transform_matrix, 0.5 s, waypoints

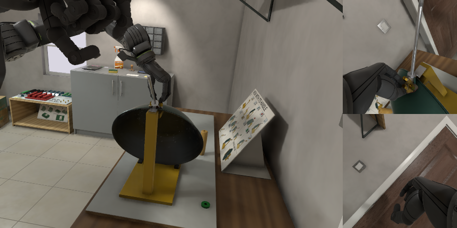R 602 -278 509, 64 0 -77, 77 0 64, 11, tips 14 23 91, 14 56 92, 5 36 62, -8 34 55, -17 33 50. L 565 216 315, 0 0 -100, -98 20 0, 2, tips 12 -32 104, 18 -50 106, 4 -45 105, -11 -42 102, -23 -44 92. Base. Camera 701 -532 538, -11 94 -33, 99 15 8
right matrix: 0.002 0.770 0.639 0.602 1.000 0.000 -0.004 -0.278 -0.003 0.639 -0.770 0.509; gripper: 0.011; thumb: 0.014 0.023 0.091; index: 0.014 0.056 0.092; middle: 0.005 0.036 0.062; ring: -0.008 0.034 0.055; little: -0.017 0.033 0.050
left matrix: -0.204 -0.979 -0.003 0.565 -0.979 0.204 -0.001 0.216 0.001 0.002 -1.000 0.315; gripper: 0.002; thumb: 0.012 -0.032 0.104; index: 0.018 -0.050 0.106; middle: 0.004 -0.045 0.105; ring: -0.011 -0.042 0.102; little: -0.023 -0.044 0.092
base: 0.000 0.000 0.000

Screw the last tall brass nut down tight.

right matrix: 0.002 0.769 0.639 0.602 1.000 0.000 -0.004 -0.278 -0.003 0.639 -0.769 0.509; index: 0.015 0.055 0.092; little: -0.018 0.033 0.050
left matrix: -0.315 -0.949 0.004 0.565 -0.949 0.315 -0.003 0.215 0.001 -0.004 -1.000 0.315; gripper: 0.000; thumb: 0.013 -0.039 0.102; index: 0.017 -0.045 0.104; middle: 0.003 -0.044 0.105; little: -0.023 -0.045 0.092
